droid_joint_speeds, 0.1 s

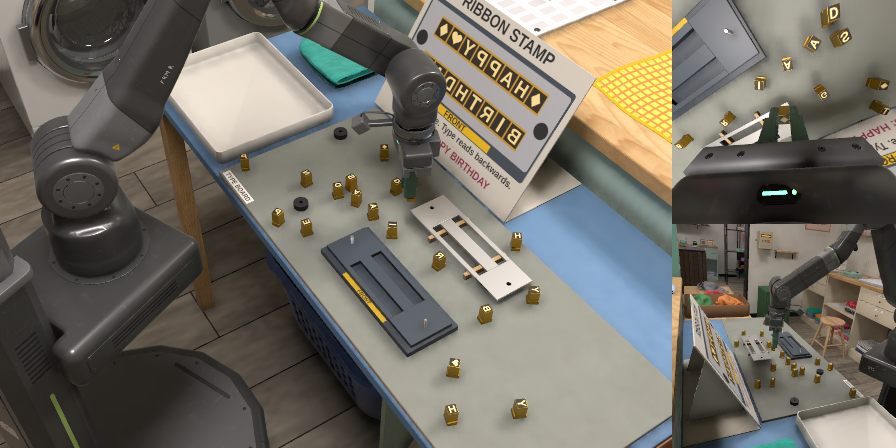R joints 37 47 81 0 52 12, 448 -371 91, 0 0 -100, 76 65 0, 15. Torso joints 445. Base. Camera -471 -849 1072, 57 39 -72, 56 -83 -1

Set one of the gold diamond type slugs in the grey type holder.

[0.48, -0.06, 0.12, 0.04, -0.08, 0.98, 1.00, 0.000, 0.000, 0.000, 0.00]
